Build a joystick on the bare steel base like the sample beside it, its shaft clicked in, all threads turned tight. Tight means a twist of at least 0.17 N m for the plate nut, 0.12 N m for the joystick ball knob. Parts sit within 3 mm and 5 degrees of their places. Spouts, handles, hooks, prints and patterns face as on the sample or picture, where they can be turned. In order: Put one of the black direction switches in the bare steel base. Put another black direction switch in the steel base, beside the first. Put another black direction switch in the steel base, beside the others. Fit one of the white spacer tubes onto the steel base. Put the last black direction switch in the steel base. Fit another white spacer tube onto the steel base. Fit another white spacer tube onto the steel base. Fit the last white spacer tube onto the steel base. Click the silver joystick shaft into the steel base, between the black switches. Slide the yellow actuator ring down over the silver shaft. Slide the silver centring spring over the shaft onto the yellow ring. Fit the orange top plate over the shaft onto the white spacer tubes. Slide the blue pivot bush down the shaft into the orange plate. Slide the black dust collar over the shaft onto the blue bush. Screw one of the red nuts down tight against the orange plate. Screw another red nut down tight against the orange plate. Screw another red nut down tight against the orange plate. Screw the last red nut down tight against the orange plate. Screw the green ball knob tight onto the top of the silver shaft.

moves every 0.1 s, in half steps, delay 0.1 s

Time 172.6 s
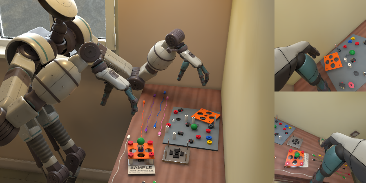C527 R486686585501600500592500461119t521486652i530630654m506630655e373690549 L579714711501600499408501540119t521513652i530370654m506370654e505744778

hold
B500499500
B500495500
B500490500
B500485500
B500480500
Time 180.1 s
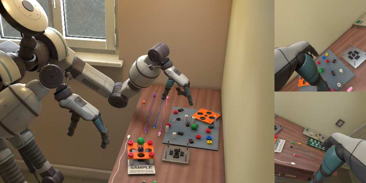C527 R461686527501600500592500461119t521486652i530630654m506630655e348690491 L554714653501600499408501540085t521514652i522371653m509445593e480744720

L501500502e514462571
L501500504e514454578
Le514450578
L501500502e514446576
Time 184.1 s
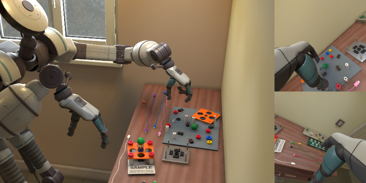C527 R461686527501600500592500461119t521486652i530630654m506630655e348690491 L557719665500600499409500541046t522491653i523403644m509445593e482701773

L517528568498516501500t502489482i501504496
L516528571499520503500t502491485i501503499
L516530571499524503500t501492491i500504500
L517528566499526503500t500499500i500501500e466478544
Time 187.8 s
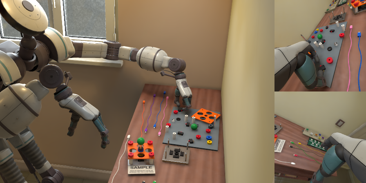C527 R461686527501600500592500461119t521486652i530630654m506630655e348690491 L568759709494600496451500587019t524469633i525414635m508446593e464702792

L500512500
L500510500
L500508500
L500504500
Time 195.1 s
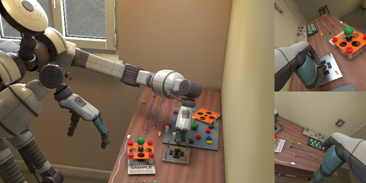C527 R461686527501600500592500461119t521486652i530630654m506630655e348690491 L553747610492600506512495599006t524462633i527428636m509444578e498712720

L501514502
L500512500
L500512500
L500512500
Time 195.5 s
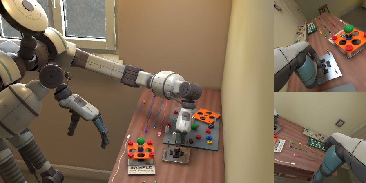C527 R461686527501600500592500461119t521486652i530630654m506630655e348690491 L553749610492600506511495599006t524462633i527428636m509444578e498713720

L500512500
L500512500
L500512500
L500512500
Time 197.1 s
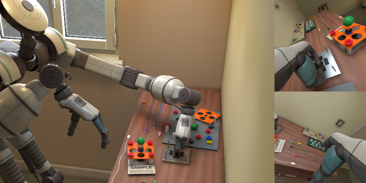C527 R461686527501600500592500461119t521486652i530630654m506630655e348690491 L553757610492600506511495599006t524462633i527428636m509444578e497716720

hold
hold
hold
hold
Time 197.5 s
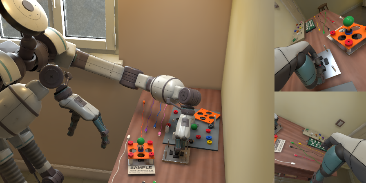C527 R461686527501600500592500461119t521486652i530630654m506630655e348690491 L553757610492600506511495599006t524462633i527428636m509444578e497716720

L500500500501500502500
L504498501504500518500
L508496499506500536500
L507496495506500534500
L502498495504500518500
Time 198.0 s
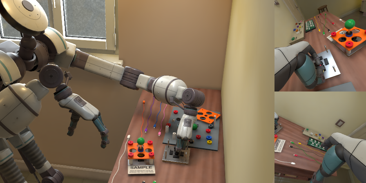C527 R461685527501600500592499461119t521486652i530630654m506630655e348690491 L553757610481598508512494599005t525462633i527427636m509444578e498714714

hold
L498500501t500496499m500500501
L498504501
L499506498i500504499
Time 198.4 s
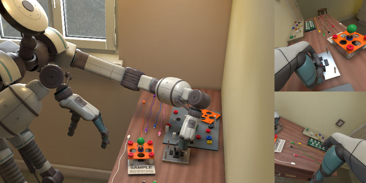C527 R461686527501600500592500461119t521486652i530630654m506630655e348690491 L553757610473596510513493599003t525461633i527429635m509444579e499713710

L499508498t501495499
L499508498
L500510500
L500500500
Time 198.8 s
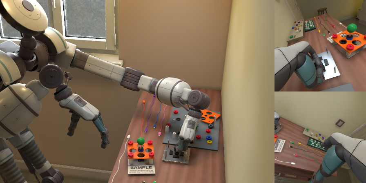C527 R461686527501600500592500461119t521486652i530630654m506630655e348690491 L553757610473596510513493599003t524461633i527430635m509444579e498714710

hold
hold
hold
hold
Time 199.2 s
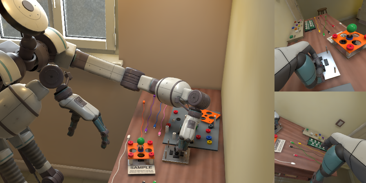C527 R461686527501600500592500461119t521486652i530630654m506630655e348690491 L553757610473596510513493599003t524460634i527430636m509444579e498714710

hold
L499500498
L499498498
L500496500
L502496499
hold
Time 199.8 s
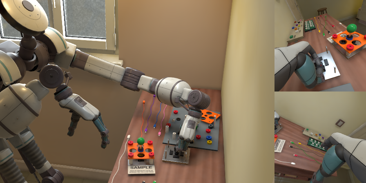C527 R461686527501600500592500461119t521486652i530630654m506630655e348690491 L553757610473596510513493599003t524460634i527430636m509444579e499714710

L502502499
L502504499
L502506499
L502508499
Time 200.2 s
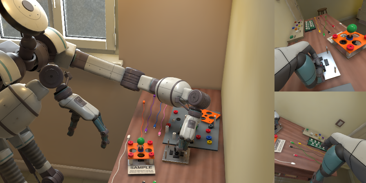C527 R461686527501600500592500461119t521486652i530630654m506630655e348690491 L553757610473596510513493599003t525460634i527430636m509444579e499713709

L500510500
L500510500
L500500500
hold
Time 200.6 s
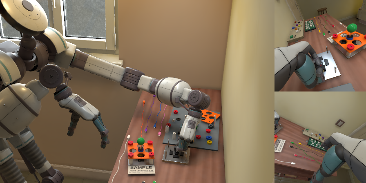C527 R461686527501600500592500461119t521486652i530630654m506630655e348690491 L553757610473596510513493599003t525460634i527429636m509444579e498714709

hold
hold
hold
hold
hold
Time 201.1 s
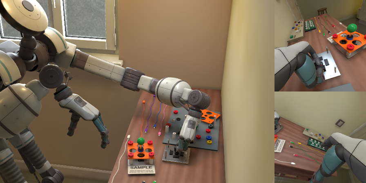C527 R461686527501600500592500461119t521486652i530630654m506630655e348690491 L553757610473596510513493599003t525460634i527430636m509444579e499714709

L500496500
hold
L499498503
L497500503
L496504501
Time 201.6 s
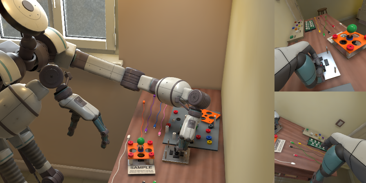C527 R461686527501600500592500461119t521486652i530630654m506630655e348690491 L553757610473596510513493599003t525460634i527429636m509444579e499713710

L498506501
L500508500
L500506500
L499508498
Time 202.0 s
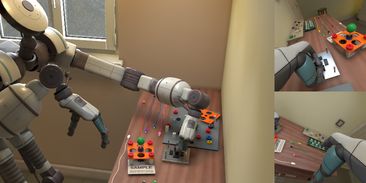C527 R461686527501600500592500461119t521486652i530630654m506630655e348690491 L553757610473596510513493599003t524460634i527430636m509444579e498714710

L497508499
L497508499
L498508501
L500508500
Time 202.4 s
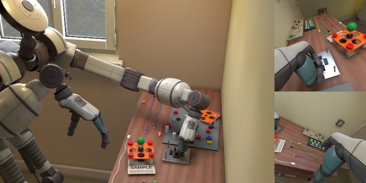C527 R461686527501600500592500461119t521486652i530630654m506630655e348690491 L553758610473596510513493599003t524460634i527430635m509444579e498714710

L500500500
hold
hold
hold
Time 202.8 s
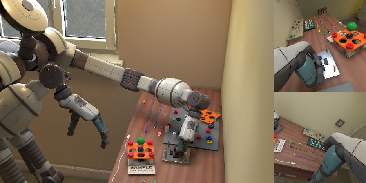C527 R461686527501600500592500461119t521486652i530630654m506630655e348690491 L553758610473596510513493599003t524461634i527430635m509444579e498714710

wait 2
Li501503499m500500499
L499500498t500498499i500501500
Lt500501500i500499500m500500501
Lm500500501
Lt500501500i500498500
Lt500502500
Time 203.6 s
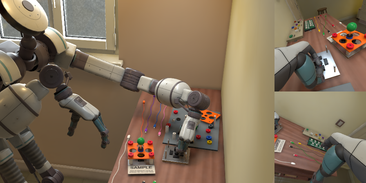C527 R461686527501600500592500461119t521486652i530630654m506630655e348690491 L553758610473596510513493599004t524461634i527429635m508444580e498714710

Lt500503500i499497500
hold
Lt500501500
Lt500499500i499497500m500501502
Lt500497499m500501506
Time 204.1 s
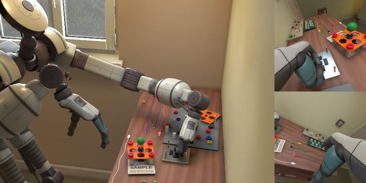C527 R461686527501600500592500461119t521486652i530630654m506630655e348690491 L553758610473596510513493599008t524464634i527426635m508444580e498714710

L500496500i500497500m500502509
L498492501499502498500m500501509
L497488503492502482500t500498500m500500507
L496490508484502461500
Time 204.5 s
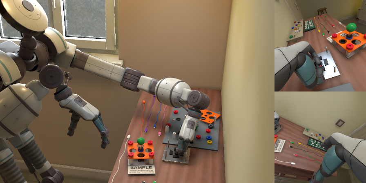C527 R461686527501600500592500461119t521486652i530630654m506630655e348690491 L553757610475596510513493599007t524462633i527423635m509446589e498714710

L493492511481500452500t500498500i500502500m500500503
L494492508484500467500t500495500i500505500
hold
Lt500496500i500505500
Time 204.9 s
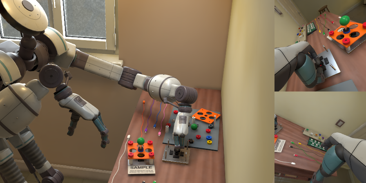C527 R461685528501600500592499461119t521486652i530630654m506630655e348690491 L552756611500600499513501599002t524458633i527426636m509446593e495719725

L503502497500500500500t500497500
Lt500500499i500502499m500500499
Lt501498498i501504498m500500497
Lt500499500i500501500m500499500
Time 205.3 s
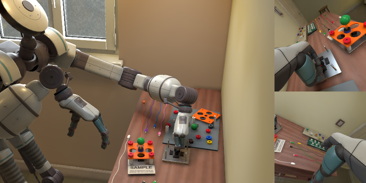C527 R461686527501600500592500461119t521486652i530630654m506630655e348690491 L553756611500600499513501599000t524455633i527429635m509446593e494719725

Lt500499500i500501500m500499500
L500504500t500500501i500499501m500500502
L500506500t500499500
L500506500
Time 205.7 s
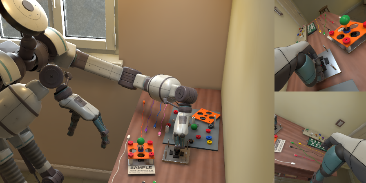C527 R461686527501600500592500461119t521486652i530630654m506630655e348690491 L553756611500600499513501599000t524454633i527431635m509446592e494719725

L500506500
L498506501
L498508501
L500506500
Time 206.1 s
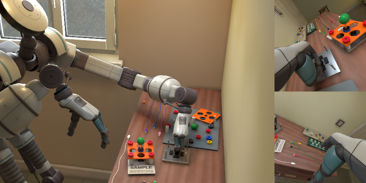C527 R461686527501600500592500461119t521486652i530630654m506630655e348690491 L553757611500600499513501599000t524453633i528430635m509446593e494720725

L500508500
L500508500
L500510500i499499501
hold
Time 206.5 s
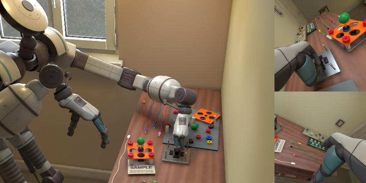C527 R461686527501600500592500461119t521486652i530630654m506630655e348690491 L553758611500600499513501599000t524453633i528431634m509446593e494720725

L500500500t500500501i499498502
Lt500501501
Li499497502
hold
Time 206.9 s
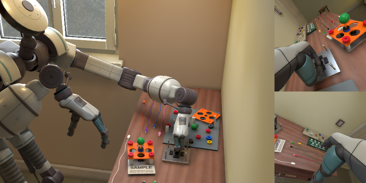C527 R461686527501600500592500461119t521486652i530630654m506630655e348690491 L553758611500600499513501599000t524454634i527431635m509446593e494720725

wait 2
L500494500t500501500i499496502
L500484500t500505500i498492502
L500466500t500508499i498489500
L503454501500496500500t500510500i499491499
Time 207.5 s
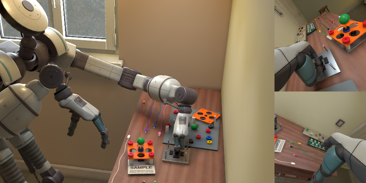C527 R461686527501600500592500461119t521486652i530630654m506630655e348690491 L553756611500600499513501599000t524455634i526426637m509446593e494720725

L506452506500486500500t500510500i499493498
L508462512500476500500
L512474515498466501500
L515482518498458501500t500501500
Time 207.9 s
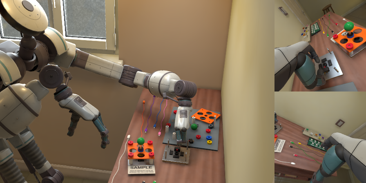C527 R461686527501600500592500461119t521486652i530630654m506630655e348690491 L554748612500600499504501600015t524466633i526417635m509446593e495717727

L519492523498446501500
L522496526497438499500
L523502530497432499500
L526504531496428501500
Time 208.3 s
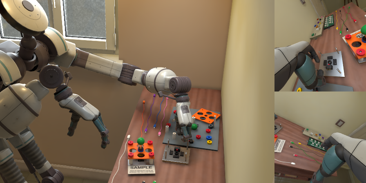C527 R461686527501600500592500461119t521486652i530630654m506630655e348690491 L557745616500600498469502595016t524467633i525416635m509446593e493717735

L526508531496426501500
L526510531496426501500
L525512529498426501500e491512505
L528512531498426501500
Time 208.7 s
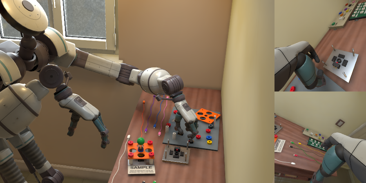C527 R461686527501600500592500461119t521486652i530630654m506630655e348690491 L563746622500600495427503568016t524467633i525416635m509446593e490720740

L525514529499428503500
L523516530499432503500
L521514524499440503500
L518516521501448502500
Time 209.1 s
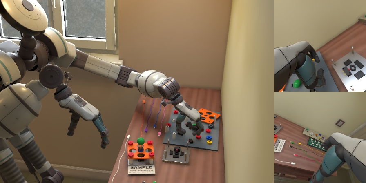C527 R461686527501600500592500461119t521486652i530630654m506630655e348690491 L568749629500600492403502524016t524467633i525416635m509446593e489723738

L514518516501458502500
L511520513501468502500
L507522508503480501500
L503520503e501502496
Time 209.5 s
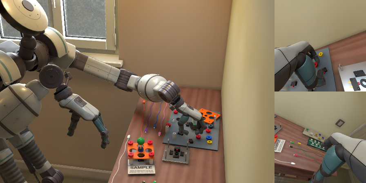C527 R461686527501600500592500461119t521486652i530630654m506630655e348690491 L571752632501600491400500494016t524467633i525416635m509446593e489727733

L500514500
L500504500500500500500
hold
hold
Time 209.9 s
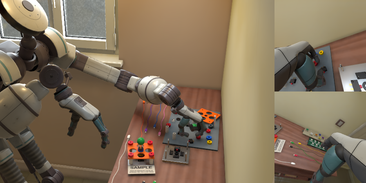C527 R461686527501600500592500461119t521486652i530630654m506630655e348690491 L572755633501600492401500490016t524467633i525416635m509446593e489727732

hold
L498508501
L496514501
L496520501500502500500
L498520501
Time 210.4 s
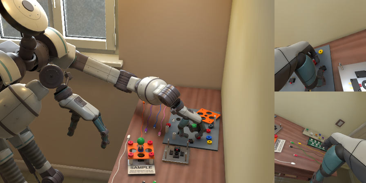C527 R461686527501600500592500461119t521486652i530630654m506630655e348690491 L571757633501600492401500490016t524467633i525416635m509446593e488728733

L500522500
L500520500
L500516500
L500510500
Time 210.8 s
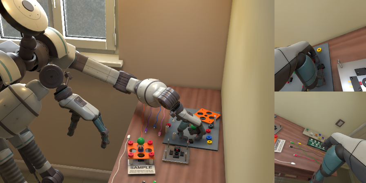C527 R461686527501600500592500461119t521486652i530630654m506630655e348690491 L571761633501600492400500491016t524467633i525416635m509446593e487729733

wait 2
L500500500t500498500i500501500
Lt500495500i501505500
hold
Li501505500
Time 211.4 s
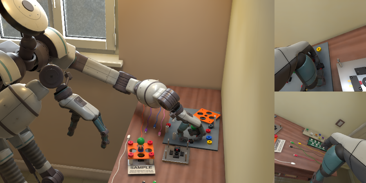C527 R461686527501600500592500461119t521486652i530630654m506630655e348690491 L571761633501600492400500491014t524466633i526417635m509446593e487730733

Li500505500
Lt500499500i500505500
Lt500499500i500505500
Lt500498500i501505500
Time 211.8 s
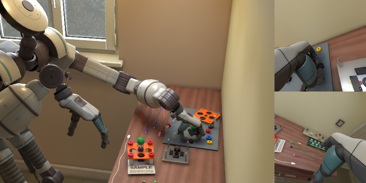C527 R461686527501600500592500461119t521486652i530630654m506630655e348690491 L571761633501600492400500491007t524462633i526424635m509446593e487730733

Lt500496500i501505500
Lt500500499i500501500
Lt500498498i500502498m500500498
Lt500496497i500503497m500501496
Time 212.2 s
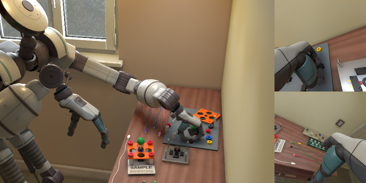C527 R461686527501600500592500461119t521486652i530630654m506630655e348690491 L571761633501600492400500491005t524461634i527427636m509446593e487730733

hold
Lt501494499i501504499m500500496
Lm500500496
Lm500500496
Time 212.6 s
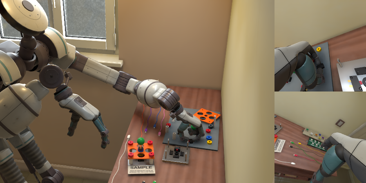C527 R461686527501600500592500461119t521486652i530630654m506630655e348690491 L571761633501600492400500491005t524462633i527426635m509447589e487730733

Li501505498m500500496
hold
L500496500m500500496
L500488500
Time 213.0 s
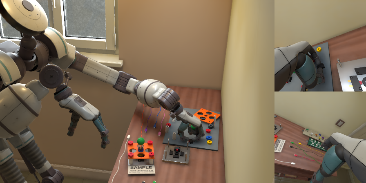C527 R461686527501600500592500461119t521486652i530630654m506630655e348690491 L571761633501600492400500491004t524461634i527426636m509446584e487730733

L498474501m500500497
L492460501m500499498
L479454495500504500500
L464456483500508500500m500498498e508484504
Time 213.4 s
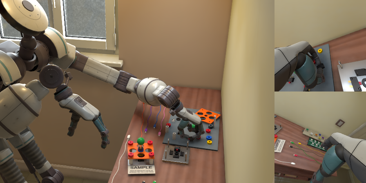C527 R461686527501600500592500461119t521486652i530630654m506630655e348690491 L570757633501600492400500491004t524461634i527427636m509446580e488728733

L451460462500514500500
L445464439501520502500
L448476419501524502500
L460484410501524502500e514498449
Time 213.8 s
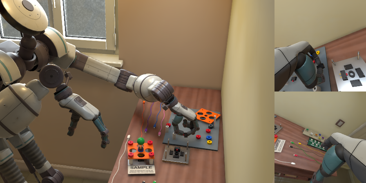C527 R461685527501600500592500461119t521486652i530630654m506630655e348690491 L562748626501600492400501500005t524461634i527427636m509444579e489727732

L477496417500520500500e514496449
L494506428500516500500
L503522448498512501500
L508534468498508501500
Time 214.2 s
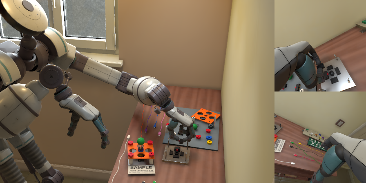C527 R461686527501600500592500461119t521486652i530630654m506630655e348690491 L556747610499600493401500514005t524461634i527427636m509444579e491726721

L507538485
L505530496
L502518499
hold
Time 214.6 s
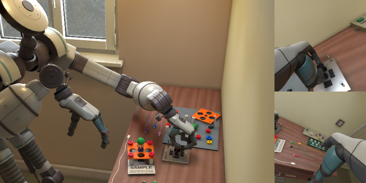C527 R461686527501600500592500461119t521486652i530630654m506630655e348690491 L557753605499600492402500518005t524461634i527427636m509444579e491728718

hold
L500500500
hold
hold
L501502502498502501500
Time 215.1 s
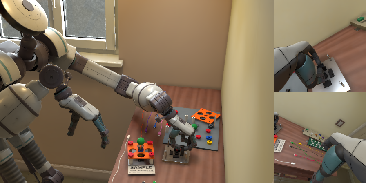C527 R461686527501600500592500461119t521486652i530630654m506630655e348690491 L557754605499600492402500518005t524461634i527427636m509444579e490729718

L501504502494504502500
L501506502
L501506502
L500508500
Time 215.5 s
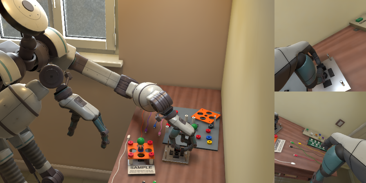C527 R461686527501600500592500461119t521486652i530630654m506630655e348690491 L557755605498599489402500519005t524461634i527427636m509444579e490730720

L500508500
L500508500
L500506500
L500506500
